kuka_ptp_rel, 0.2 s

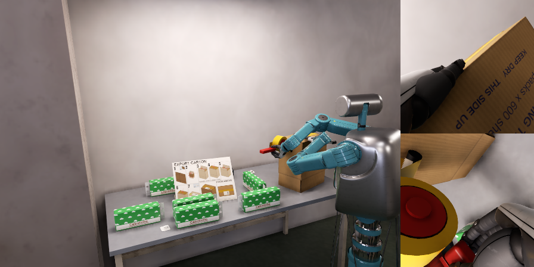R joints 115 -15 -111 77 61 -92 -83, 576 45 1104, 98 -20 3, -3 -27 -96, 17, tips 18 31 125, 23 65 126, 6 60 125. L joints 71 -8 -73 105 10 -81 64, 433 -211 1072, 34 -34 -87, -75 46 -47, 29, tips 56 -104 74, 27 -143 97, 4 -153 102. Torso joints 306. Base. Camera -392 1567 1607, 73 -66 -21, -68 -73 -5

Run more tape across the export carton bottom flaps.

R: PTP_REL {A1 -0.75, A2 -1.06, A3 -0.16, A4 -1.73, A5 -0.48, A6 -0.46, A7 -1.24}
R: GRIP(1.5)
L: PTP_REL {A1 -0.02, A2 0.02, A3 -0.02, A4 -0.05, A5 0.00, A6 0.07, A7 0.00}
L: GRIP(15.0)
